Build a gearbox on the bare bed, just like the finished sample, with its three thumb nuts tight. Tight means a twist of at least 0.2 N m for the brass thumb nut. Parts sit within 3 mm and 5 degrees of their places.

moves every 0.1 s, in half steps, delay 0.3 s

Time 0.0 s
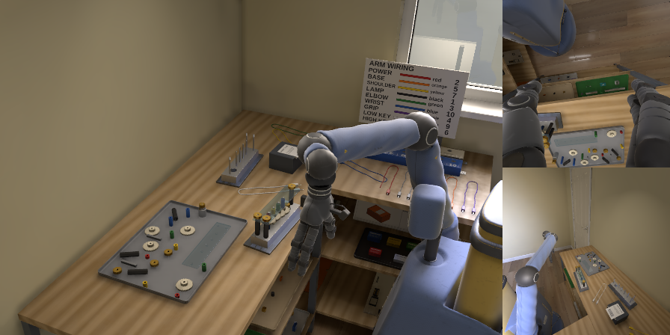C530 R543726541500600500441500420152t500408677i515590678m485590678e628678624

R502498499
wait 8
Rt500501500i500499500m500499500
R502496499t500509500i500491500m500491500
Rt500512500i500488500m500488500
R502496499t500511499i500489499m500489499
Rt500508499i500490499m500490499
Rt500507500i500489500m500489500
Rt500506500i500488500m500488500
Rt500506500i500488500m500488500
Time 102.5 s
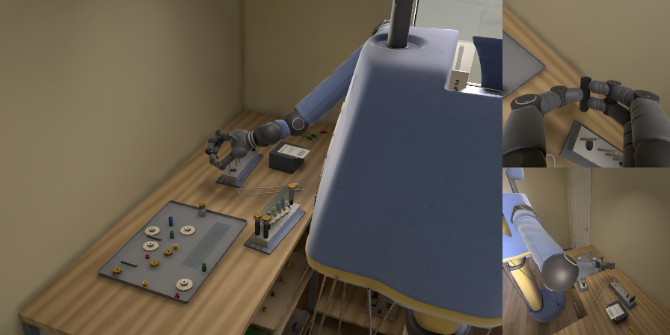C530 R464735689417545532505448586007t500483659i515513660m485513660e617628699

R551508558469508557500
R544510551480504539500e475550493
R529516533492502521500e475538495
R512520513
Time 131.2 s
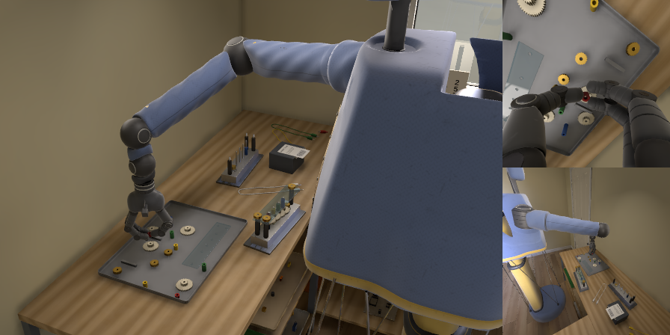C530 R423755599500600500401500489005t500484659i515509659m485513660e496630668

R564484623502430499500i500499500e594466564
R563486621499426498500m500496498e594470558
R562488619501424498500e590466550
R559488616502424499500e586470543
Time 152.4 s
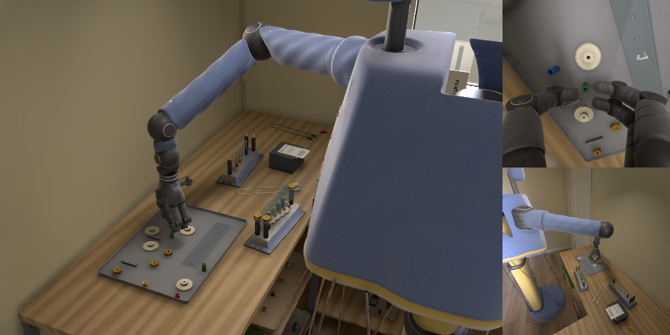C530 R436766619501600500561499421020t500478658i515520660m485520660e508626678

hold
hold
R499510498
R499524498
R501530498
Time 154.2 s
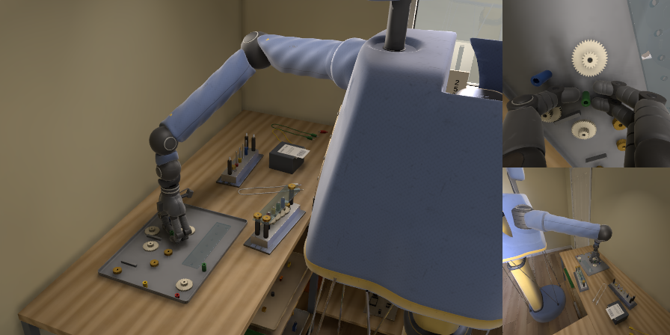C530 R435776619500600500561500421013t500481658i515517660m485517660e506631676

Rt500503500i500495500m500495500
Rt500498500i500495500m500500499
Ri500495500
Rt500501499i500500499m500497499
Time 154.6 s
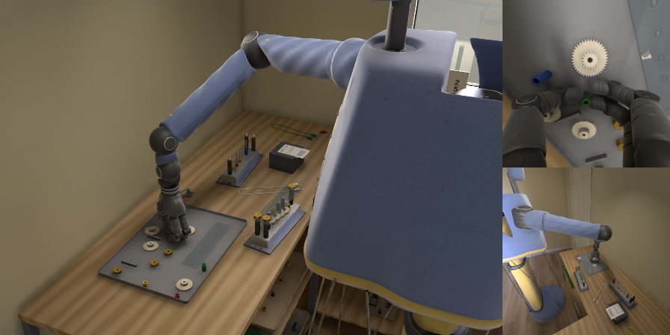C530 R435776619500600500561500421006t500484659i515512660m485513661e506631676

Rt500505498i500500499m500496499
hold
Rm500496498
hold
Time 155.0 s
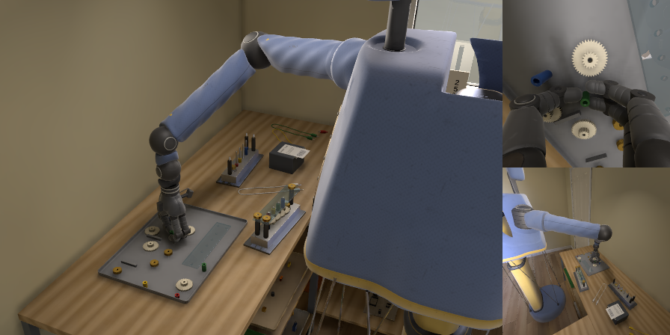C530 R435776619500600500561500421005t500483658i515509659m485513660e506631676

R501486498m500495498
R501464498
R502434499
R502410499
R507406510e521444521
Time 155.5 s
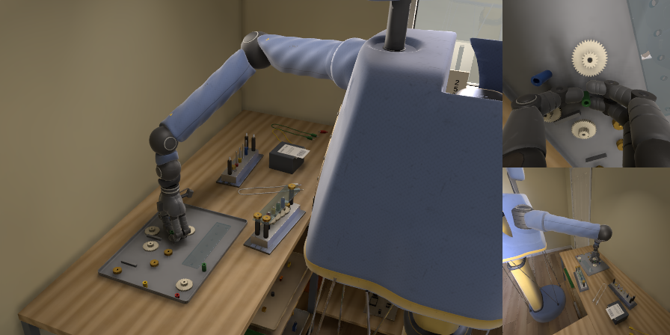C530 R435775619500600500561500421004t500484658i515509659m485513661e507630677

R516414533
R531430564
R547446597499496498500
R558464618499494498500e594470551
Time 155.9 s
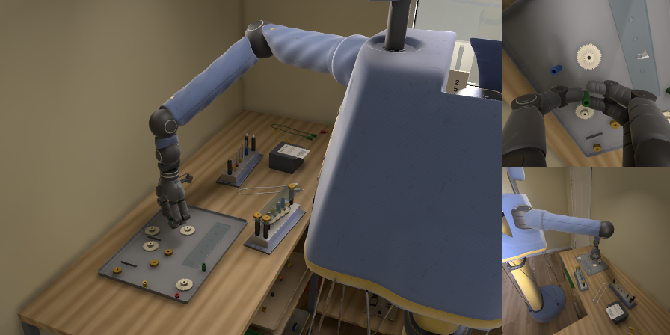C530 R436758621499600500561500421004t500484658i515509659m485513661e512619681

R561478628500494500500e598476548
R561486628500492500500e600486543
R561488628502492499500e597490538
R563490627502492499500e595492532
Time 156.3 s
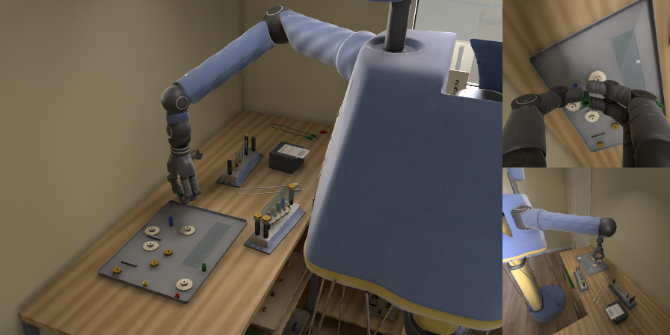C530 R446748642500600500563500423004t500484658i515509659m485513661e532612692

R563490627502490499500e591492527
R561490628502490499500e583490521
R561490628502490499500
R563488627502492499500
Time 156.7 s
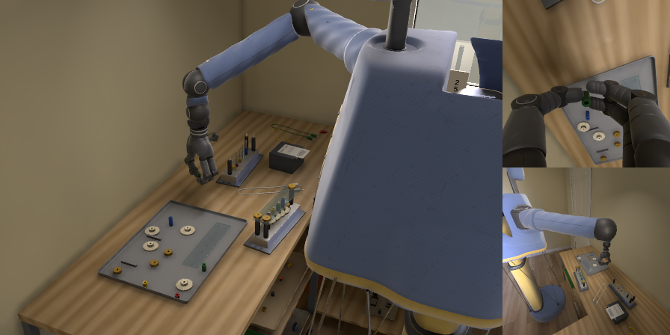C530 R459746670500600499568500427004t500484658i515509659m485513661e553609699

R563488627502492499500t500502500m500495497
R563490627502492499500e559496508
R561490628502492499500e547496505
R558488627502492499500e541498505
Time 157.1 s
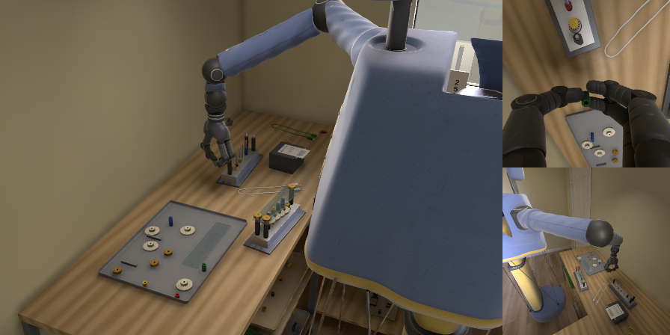C530 R472744697500600500573500432004t500484658i515509659m485513661e571608702

R560492624502492499500e530506502
R556498613e516504499
R546508591502498499500
R530518560
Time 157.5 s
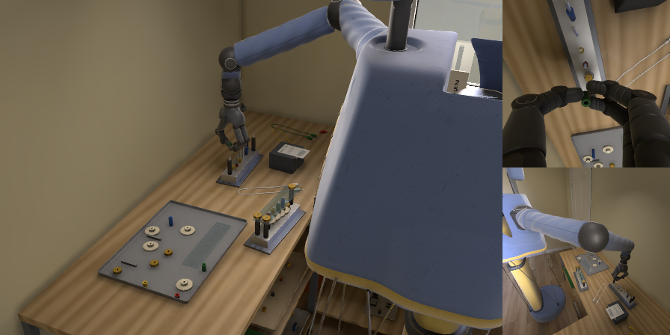C530 R485743725500600499577499436004t500484659i515509659m485513661e581607703

R514526527
R504522505
R501508498
hold
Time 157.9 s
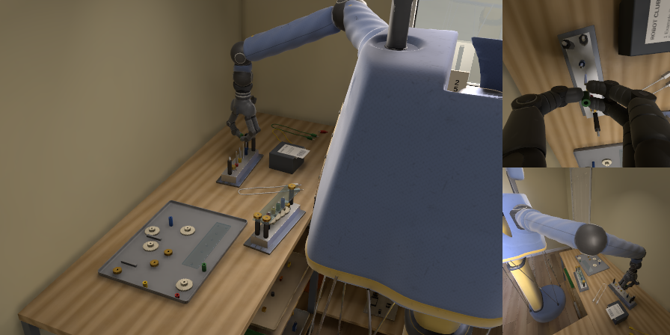C530 R493746742500600499578499438004t500484659i515509659m485513661e581609703

hold
hold
hold
hold
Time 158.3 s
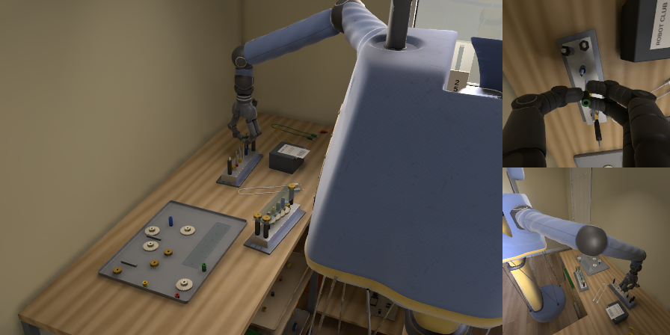C530 R494749743500600500578499438004t500484659i515509659m485513661e581610703

hold
R501500498494500500500
R501504498487500500500
R501508498490500501500
R499508496
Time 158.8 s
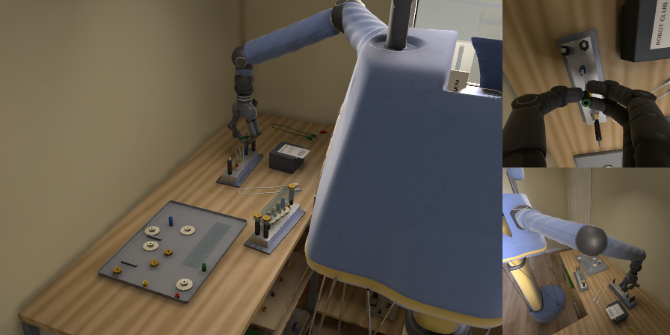C530 R494749742500600499578499438004t500484659i515509659m485513661e581610703

R501514498
R503524497
R503538497
R501544498500500500500
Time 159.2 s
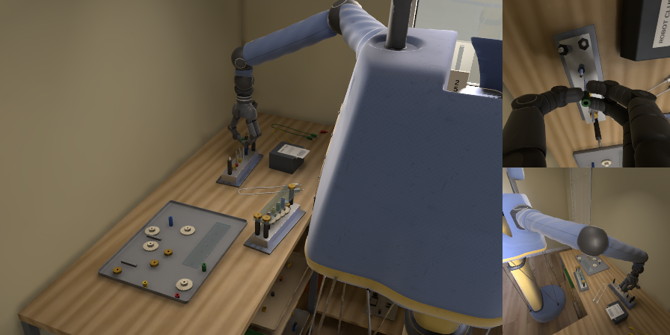C530 R493751742500600494578496438004t500484659i515509659m485513661e579611703

R501548496
R501544496
R501534498
R501520498
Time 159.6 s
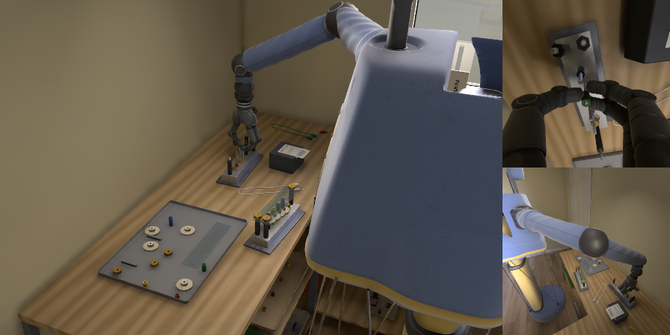C530 R494760742501600493578495438004t500484659i515509659m485513661e575616703

R501508498e480504497
Re483502499
hold
R501498498
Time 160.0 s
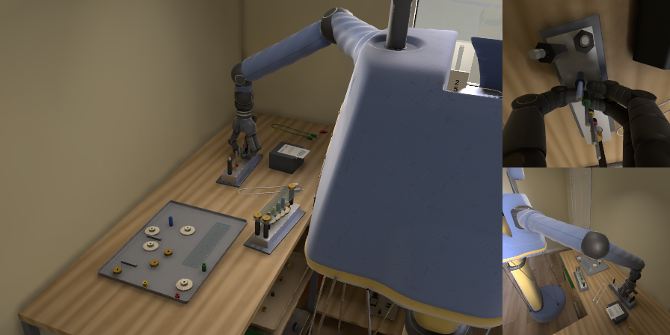C530 R494767742501600493578495438004t500484659i515509659m485513661e573618702

hold
hold
Rm500496498
Rt500501500m500498499
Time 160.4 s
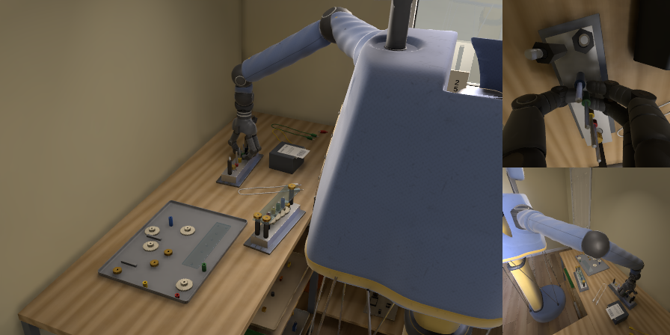C530 R494767742500600493578496438004t500484659i515509659m485513660e572618702

Rt500499500i500501500m500501500
Rt500497500i500503500m500502500
Rt500496500i500504500m500504500
Rt500495500i500505500m500505500
Rt500494500i500510501m500508500
Ri500509501
Rt500498500m500504500
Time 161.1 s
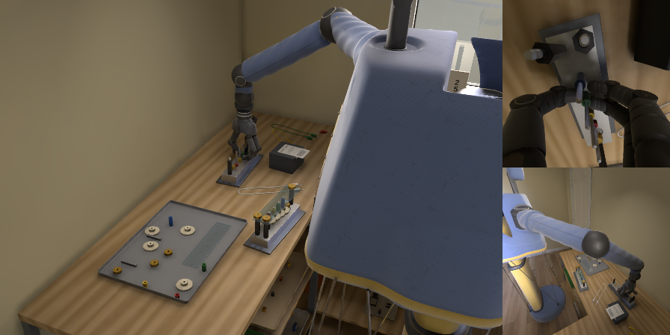C530 R494768742500600493578496438010t500481659i515512659m485516661e572618702

Ri500503500
hold
Ri500501500
Rm500500499
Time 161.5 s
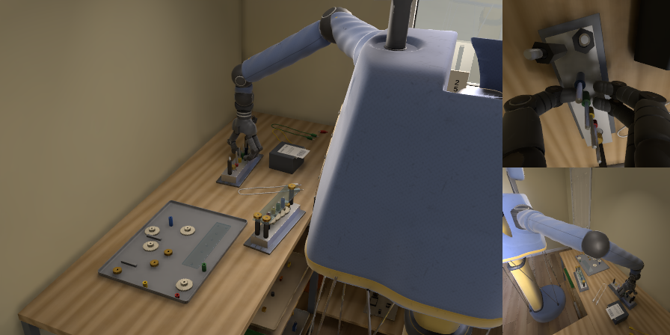C530 R494768742500600493578496438022t500476659i515521660m485522661e572618702

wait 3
R501492498
R501474498
R501450498
R501420498
R503402497
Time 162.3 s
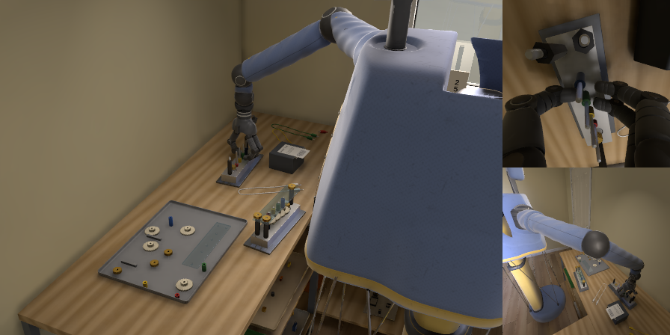C530 R494766742500600493578496438023t500477659i515522660m485522660e573617702

R501410496
R499432490
R488456468
R478472440
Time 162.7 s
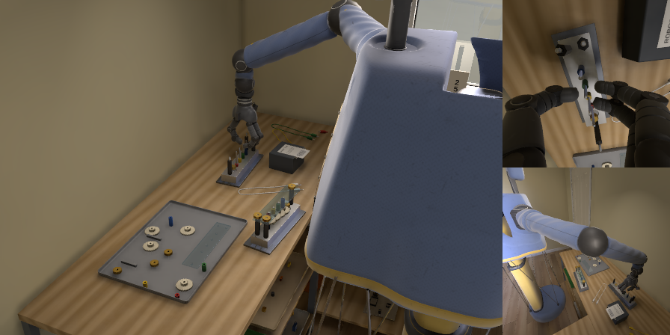C530 R494749742500600494578497438023t500477659i515522660m485522660e581610703

R464484406499504498500e484492501
R455490384501508498500e475494501
R451498369502510499500e468500497
R449504365502510499500e460504497
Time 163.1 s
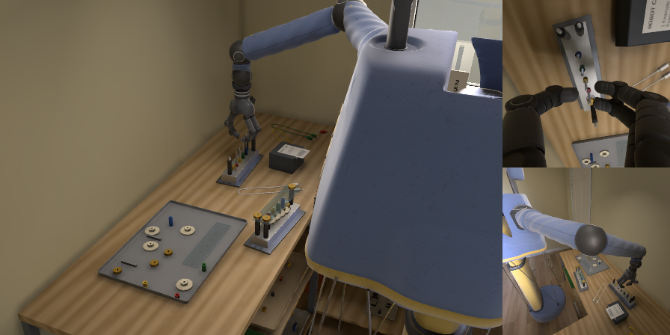C530 R489743731500600494577496437023t500477659i515522660m485522660e582608703

R449506365500512500500e453508497
R448504367500514500500e446510495
R448504365500514500500e438510493
R449506365502514499500e428510490
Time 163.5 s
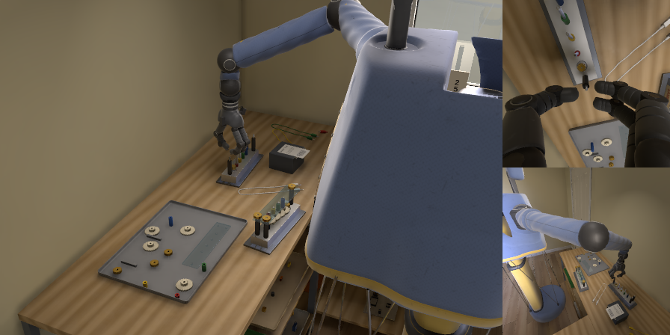C530 R480743707501600496573497432023t500477659i515522660m485522660e577607703

R449504365502514499500e421510486
R449504365502514499500e416512485
R449504365500512500500e410512479
R450506367500512500500e407514473
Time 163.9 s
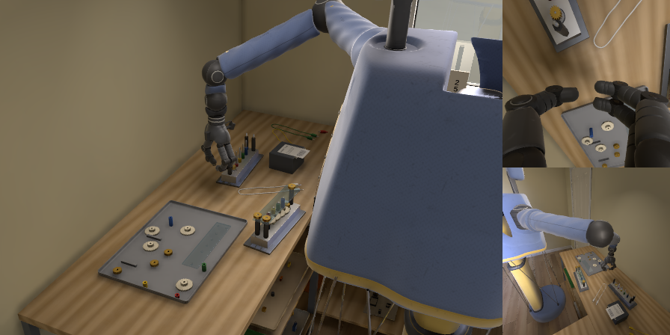C530 R469745680501600498565498424023t500477659i515522660m485522660e564609701

R450510367501510502500e403522468
R451522371502510501500e401530463
R457536383e410536462
R463550404500504500500e417540460
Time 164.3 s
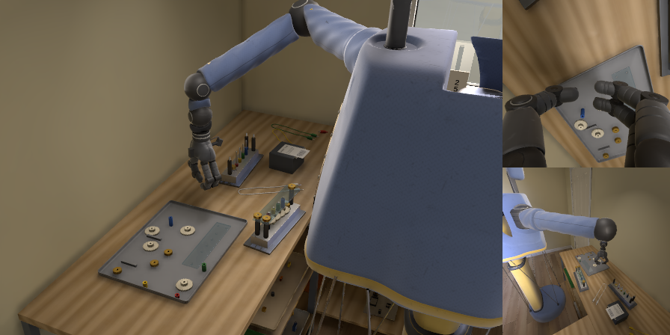C530 R456747649501600500557499418023t500477659i515522660m485522660e540611695

R480570439e445552470
R489572470e472550481
R502566491e489540491
R501544498
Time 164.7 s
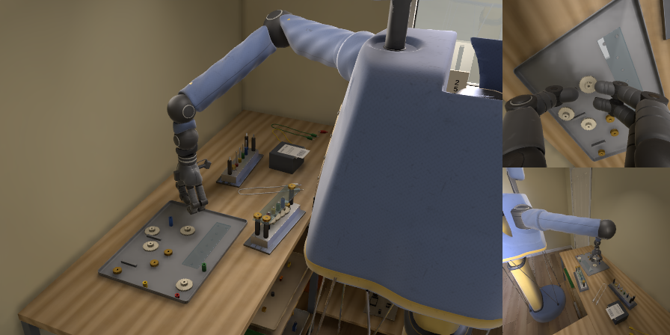C530 R448758629501600501554500416023t500477659i515522660m485522660e522619687

R502522499
R501508498
R501500498
hold
